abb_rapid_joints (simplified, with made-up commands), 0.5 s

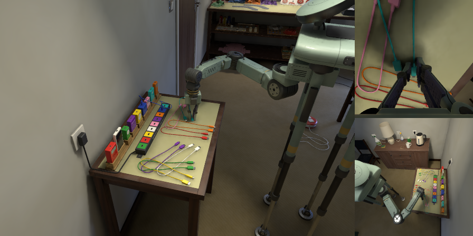R joints 38 91 -85 114 95 -92 -43, 644 153 18, -2 4 -100, -87 -50 0, 12. Torso joints 605. Base. Camera 200 1275 872, 35 -73 -58, -90 -43 0
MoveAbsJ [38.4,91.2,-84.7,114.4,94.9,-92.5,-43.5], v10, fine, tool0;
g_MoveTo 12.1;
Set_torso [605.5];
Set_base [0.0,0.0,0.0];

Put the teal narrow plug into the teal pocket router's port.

MoveAbsJ [38.0,95.9,-82.0,116.0,95.0,-93.8,-44.5], v50, fine, tool0;
g_MoveTo 0.2;
Set_torso [600.8];
Set_base [0.0,0.1,0.0];
